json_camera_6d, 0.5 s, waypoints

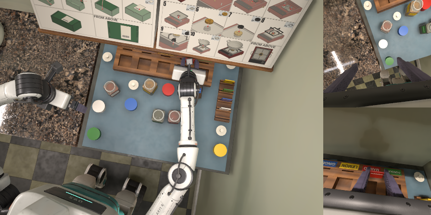R 128 -216 1090, 13 -60 79, 98 19 -2, 43. L -347 -17 890, -1 15 99, 93 36 -5, 128. Base. Camera 1158, 1 -15 -99
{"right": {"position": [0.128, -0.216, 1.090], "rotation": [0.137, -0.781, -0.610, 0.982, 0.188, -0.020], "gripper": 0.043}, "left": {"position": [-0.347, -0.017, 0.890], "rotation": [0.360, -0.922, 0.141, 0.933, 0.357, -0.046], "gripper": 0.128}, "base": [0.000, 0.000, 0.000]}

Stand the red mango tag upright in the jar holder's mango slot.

{"right": {"position": [0.110, -0.234, 1.098], "rotation": [0.134, -0.776, -0.616, 0.982, 0.190, -0.025], "gripper": 0.033}, "left": {"position": [-0.347, -0.017, 0.889], "rotation": [0.360, -0.922, 0.142, 0.933, 0.357, -0.047], "gripper": 0.128}, "base": [0.000, 0.000, 0.000]}
